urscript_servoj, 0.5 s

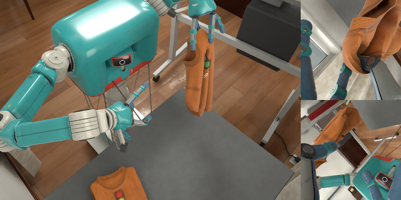R joints 76 77 -44 101 -41 70 36, 442 -191 1149, 1 82 -57, -99 -8 -14, 59, tips 0 -36 123, 96 0 109, 0 36 123, -96 0 108. L joints 138 52 -80 88 -73 89 -107, 456 85 1295, 57 -11 -82, -82 -11 -56, 0, tips 0 8 124, 76 0 122, 0 -5 127, -76 0 122. Torso joints 382. Base. Camera 800 -471 1841, -43 39 -81, 68 74 0
servoj([1.3275, 1.3414, -0.7599, 1.7597, -0.7087, 1.2295, 0.6266]) # right
rq_move(135) # right
set_thumb([0.000, -0.036, 0.123]) # right
set_index([0.096, 0.000, 0.109]) # right
set_middle([0.000, 0.036, 0.123]) # right
set_ring([-0.096, 0.000, 0.108]) # right
servoj([2.4041, 0.9122, -1.3896, 1.5332, -1.2659, 1.5459, -1.8688]) # left
rq_move(255) # left
set_thumb([0.000, 0.008, 0.124]) # left
set_index([0.076, 0.000, 0.122]) # left
set_middle([0.000, -0.005, 0.127]) # left
set_ring([-0.076, 0.000, 0.122]) # left
set_torso([0.382])
set_base([0.000, 0.000, 0.0000])

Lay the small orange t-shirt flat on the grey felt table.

servoj([1.3090, 1.4143, -0.7805, 2.0191, -0.8277, 0.8930, 0.8704]) # right
rq_move(121) # right
set_thumb([0.000, -0.039, 0.123]) # right
set_index([0.095, 0.000, 0.109]) # right
set_middle([0.000, 0.040, 0.123]) # right
set_thumb([0.000, -0.026, 0.094]) # left
set_middle([0.000, 0.047, 0.072]) # left
set_ring([-0.076, 0.000, 0.121]) # left
set_base([0.000, 0.000, 0.0003])
